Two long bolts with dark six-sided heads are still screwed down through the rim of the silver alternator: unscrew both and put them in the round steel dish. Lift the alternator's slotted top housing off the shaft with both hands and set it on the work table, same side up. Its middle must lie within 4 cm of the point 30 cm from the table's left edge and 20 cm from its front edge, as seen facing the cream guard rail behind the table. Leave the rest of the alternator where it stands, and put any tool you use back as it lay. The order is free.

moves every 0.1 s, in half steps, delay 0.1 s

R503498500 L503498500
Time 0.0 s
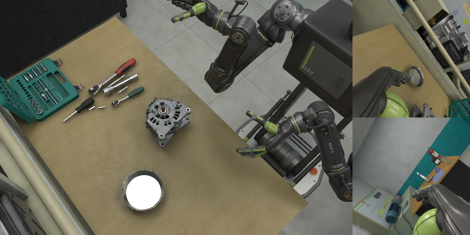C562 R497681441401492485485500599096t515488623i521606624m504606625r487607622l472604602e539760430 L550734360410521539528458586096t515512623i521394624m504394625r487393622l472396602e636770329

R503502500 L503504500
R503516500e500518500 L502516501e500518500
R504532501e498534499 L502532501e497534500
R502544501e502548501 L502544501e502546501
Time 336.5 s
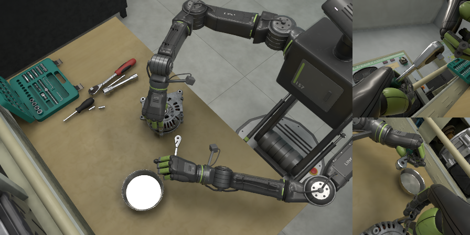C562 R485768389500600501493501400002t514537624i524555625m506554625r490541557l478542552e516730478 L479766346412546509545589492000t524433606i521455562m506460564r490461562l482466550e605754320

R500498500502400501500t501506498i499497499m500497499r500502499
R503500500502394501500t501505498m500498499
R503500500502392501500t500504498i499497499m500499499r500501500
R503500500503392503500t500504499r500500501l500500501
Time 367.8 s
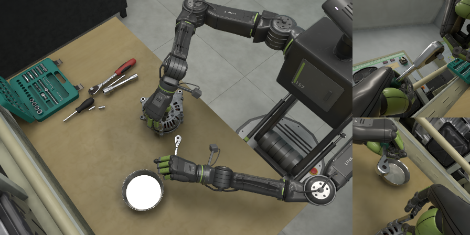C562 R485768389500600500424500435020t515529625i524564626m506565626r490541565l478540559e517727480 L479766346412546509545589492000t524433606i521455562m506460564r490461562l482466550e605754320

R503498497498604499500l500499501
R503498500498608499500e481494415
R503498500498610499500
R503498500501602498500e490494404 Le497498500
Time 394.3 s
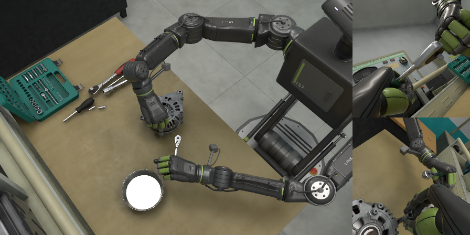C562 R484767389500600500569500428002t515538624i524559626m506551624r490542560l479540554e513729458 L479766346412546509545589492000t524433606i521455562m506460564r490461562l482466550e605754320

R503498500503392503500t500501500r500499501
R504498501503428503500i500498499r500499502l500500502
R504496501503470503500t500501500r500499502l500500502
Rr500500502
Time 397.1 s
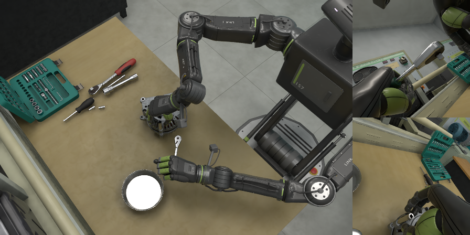C562 R485767389500600499405500530020t515529624i524565625m506564625r491541566l479539560e513725458 L479766345412546509545589492000t524433606i521455562m506460564r490461562l482466550e605755320

hold
R503498503
hold
Rt500505500i500495500m500495500
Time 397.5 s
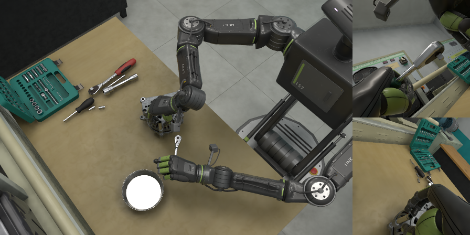C562 R485767389500600500406500535020t515529624i524565625m506564625r491541566l479539560e513725456 L479766346412546509545589492000t524433606i521455562m506460564r490461562l482466550e605755320

hold
Rt500505500i500495500m500495500
Rt500505500i500495500m500496500
Rt500503499i499498499m500498499
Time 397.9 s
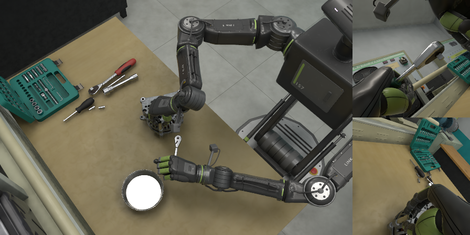C562 R485768389500600500406500535009t515535624i524559625m506558625r491541566l479539560e513725456 L479766346412546509545589492000t524433606i521455562m506460564r490461562l482466550e605755320

Rt500503500i499498500m500498500
Rt501503499i499498499m500499499
Rt501505498i500496499m500498499r500500497l500500498
R503498500500480500500i500497499
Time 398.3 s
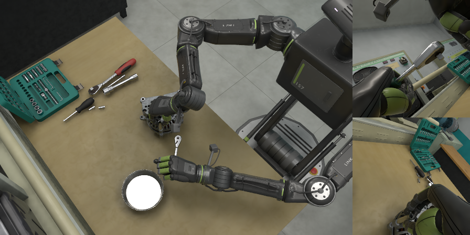C562 R485768389500600500406500535005t515537624i524557625m506556624r491541566l479539559e513725456 L479766346412546509545589492000t524433606i521455562m506460564r490461562l482466550e605755320

R503496500500438500500t500504499l501500497e503496557
R503496503502406501500t500504499i499496499m500498500r499500497
R503496503500394503500t500505499l501500497
R504498501500392503500t500506498i499495498m500498499r500500497
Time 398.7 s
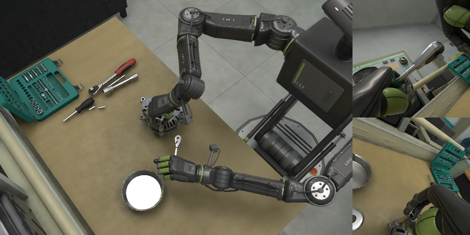C562 R485768389500600500403500477003t516538624i524557625m506555624r490540562l479539556e515726471 L479766346412546509545589492000t524433606i521455562m506460564r490461562l482466550e605754320

R503496500502396501500t500507498i499494498r500500497l500500498
R501494498500402503500t499509497m500498499l500501498e516502550
R500496500499406502500i498493498r500501497l500501498
R500496500499410502500t500508498i498494498l500501498
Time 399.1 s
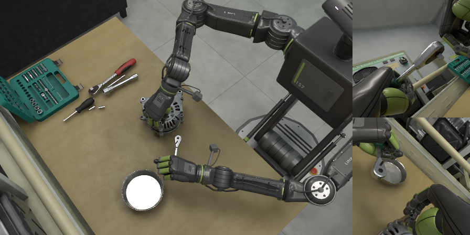C562 R485767389500600501443501418000t516540623i524558626m506553623r490540559l479540553e518727482 L479766345412546509545589492000t524433606i521455562m506460564r490461562l482466550e605753320

R500498500500412500500t500507498i498492498
R500498500502414501500r500501499l500501499
R499498502502412501500t498506498i499492498m500501501
R500500500502406501500t498504499i499493498r499501499l500501499
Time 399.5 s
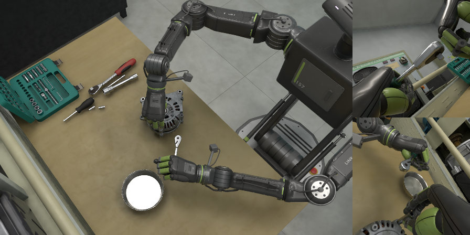C562 R485767389500600501505501400000t518541623i524559626m506551623r490542557l478541552e516729477 L479766346412546509545589492000t524433606i521455562m506460564r490461562l482466550e605754320

R501500498502398501500t498501499i499495498m500503501l500501500
R503500500502394501500t499500500m501504502r500500501l500500501
R503498500502392501500t498499500r500500503l501499503e489486377
R503498500503390503500t499501500i499496499r500499504l501499503
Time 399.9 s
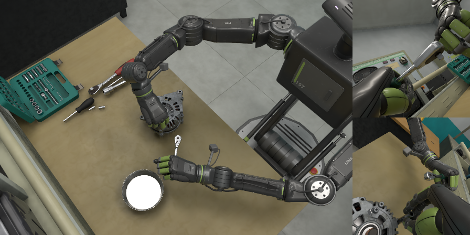C562 R484768389500600499573499432002t517539624i525558626m506553624r490542558l478541553e513730456 L479766346412546509545589492000t524433606i521455562m506460564r490461562l482466550e605754320

R503496500503400503500t500503499m500501500
R504496501503440503500
R504496501503478503500t500503499m500499500
Rl500500501
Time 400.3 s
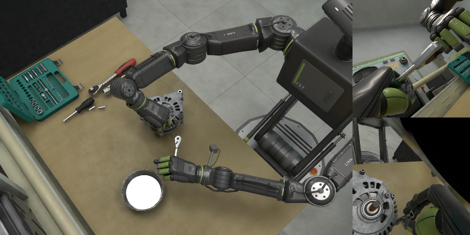C562 R484767388500600499596500473003t517538624i525559626m506554624r490541561l479540555e515726439 L479766345412546509545589492000t524433606i521455562m506460564r490461562l482466550e605754320

R503498503t500504499
Rt500503499m500499499
Rt500502499
R503496500500504500500t500501500i500499500m499500500
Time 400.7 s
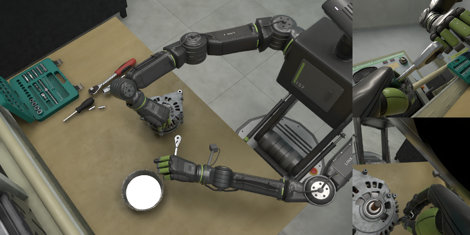C562 R484767389500600500596500473003t518538624i525558626m506553624r490541561l478540555e515726439 L479766346412546509545589492000t524433606i521455562m506460564r490461562l482466550e605754320

R504496501500508500500t499500500i500501500m500501501
R504498501500534500500t500498500i500503500m500503501
R504498501500572500500t500496500i500505500m501505500e488514594
R503496503497598500500t499492500i500506500m500510500r500500502l500500501
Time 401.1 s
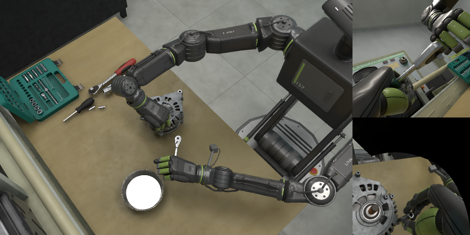C562 R484767388499600501586501448008t517535624i525561626m506556625r490541561l478540555e513728449 L479766345412546509545589492000t524433606i521455562m506460564r490461562l482466550e605754320

R505494504496608499500t499494500i499504499m500508500l500500502
R504494501496608499500t498496500i499501499m500505501r500500502
R506494499496608499500r500500502l500500502e516496598
R507494498496602499500r500500502
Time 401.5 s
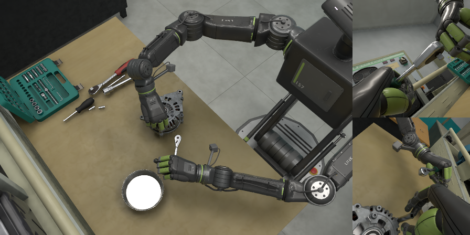C562 R484768389500600501523501403020t516529624i524565625m506564625r490541563l478540558e515730473 L479766346412546509545589492000t524433606i521455562m506460564r490461562l482466550e605754320

R507494498496596499500r500500502
R507496498496580499500
R504494498496544502500r500499501l501499501
R503496500499514502500r500499501
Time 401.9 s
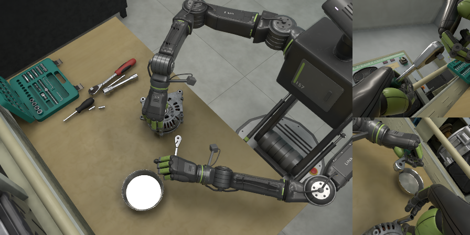C562 R485767389500600500469500405020t515529624i524565625m506564625r490541565l478540559e518728482 L479766346412546509545589492000t524433606i521455562m506460564r490461562l482466550e605754320

R503498500500502500500
R503498500
Rt500505500i500495500m500495500
R502498501
R502500501501502498500i500495500m500494500
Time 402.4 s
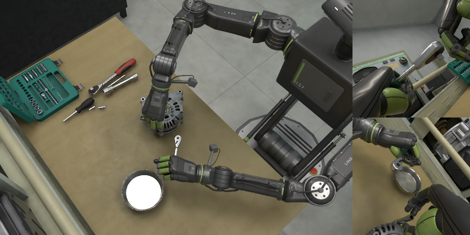C562 R485767389500600500468500405015t515531624i524562625m506562626r490540566l479539559e518728482 L479766346412546509545589492000t524433606i521455562m506460564r490461562l482466550e605754320

Rt500504500i500495500m500494500
R503498500500500500500t500504500i500495500m500494500
Rt500504500i500495500m500494500
Rt499500500i500497500m500497500
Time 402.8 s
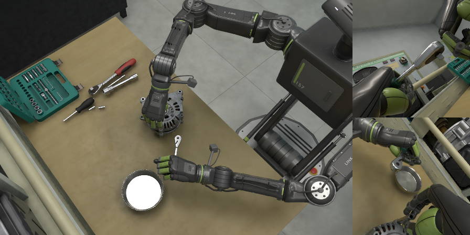C562 R485768389500600500467500406005t515535625i524557626m506555626r490540566l479539559e518728482 L479766346412546509545589492000t524433606i521455562m506460564r490461562l482466550e605754320

Rt500505498i499498499m500498498
Rt501510496i499496498m499497497r500500497l500500498
Rt501513496i499496498m499496497l501500497
Ri499495498r500500497
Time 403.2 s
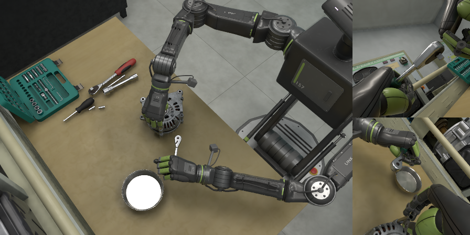C562 R485768389500600500467500406003t516537624i524556626m506554625r490540564l479539558e518728482 L479766346412546509545589492000t524433606i521455562m506460564r490461562l482466550e605754320

R502496501t500509498i498494498r500500497l501501497
Rt500505498i498495498m500497499r500500497
Rr500500497l500500498
Rt500506498m500498499r500501497l500500498
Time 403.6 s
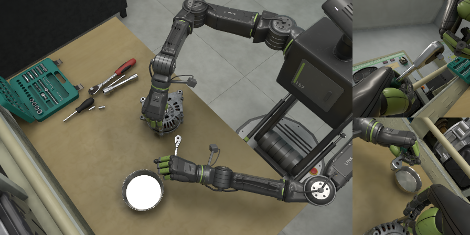C562 R485768389500600500467500406003t515537624i523556625m506553625r490540561l479540555e518728482 L479766346412546509545589492000t524433606i521455562m506460564r490461562l482466550e605754320

Rl500500498
hold
R503496500500488500500r500501498l500501499
R503496500500472503500
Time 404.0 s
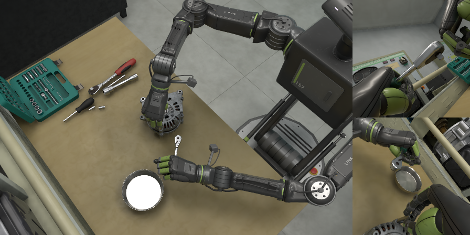C562 R485768389500600500468500405003t515537624i523556625m506553625r490541558l479540553e518728482 L479766346412546509545589492000t524433606i521455562m506460564r490461562l482466550e605754320

R503498500500464503500
R502498501500464500500r499501499l500501499
R503496500500464500500e492498481
R503498500502462501500
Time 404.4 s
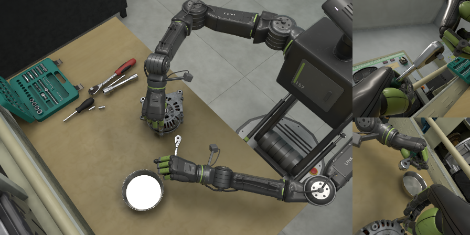C562 R484767389500600500493500400003t516537624i523557625m506553624r490542557l478542552e517729479 L479766346412546509545589492000t524433606i521455562m506460564r490461562l482466550e605754320

R503496500502474501500
R503498500500490500500
Rt499507498i499493498m501500501r500501499
hold
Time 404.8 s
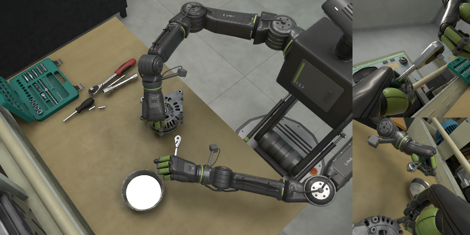C562 R485768389500600500509500400002t516538624i523557625m506552624r489542556l478542551e516729477 L479766346412546509545589492000t524433606i521455562m506460564r490461562l482466550e605754320

R503496500t499508497
R503496500500504500500i499492497m500499499
R503496500500508500500t499508497i498491497
R503492500500510500500m500498499
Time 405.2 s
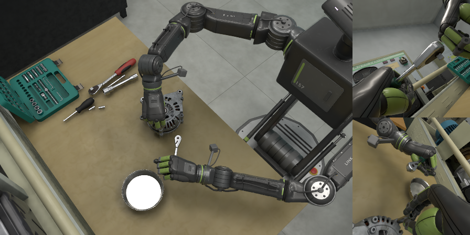C562 R484767389500600500507500400001t516538624i524556626m506552625r490543556l478542551e516729478 L479766346412546509545589492000t524433606i521455562m506460564r490461562l482466550e605754320

R503488500500508500500t499509497
R503486500500506500500
R503482500500508500500t500509497
R499480504500510500500
